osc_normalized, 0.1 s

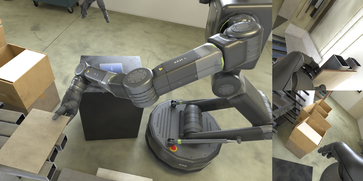R 623 -13 900, 0 0 -100, 100 0 0, 96, tips 15 -12 123, 21 106 124, 4 106 125, -13 107 122, -28 104 102. L 616 439 703, 26 96 14, -3 -14 99, 25, tips 15 -27 124, 21 -67 125, 4 -67 125, -12 -67 122, -28 -69 109. Camera 313 753 1279, 6 -69 -72, -97 -20 10

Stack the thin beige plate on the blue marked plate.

[0.000, 0.000, 0.000, 0.000, 0.000, 0.000, -1.00, 0.000, 0.000, 0.000, 0.000, 0.000, 0.000, 0.000, 0.000, 0.000, 0.000, 0.000, 0.000, 0.000, 0.000, 0.000, 0.000, 0.000, 0.000, 0.000, 0.000, 0.000, 0.67, 0.000, 0.000, 0.000, 0.000, 0.000, 0.000, 0.000, 0.000, 0.000, 0.000, 0.000, 0.000, 0.000, 0.000, 0.000]
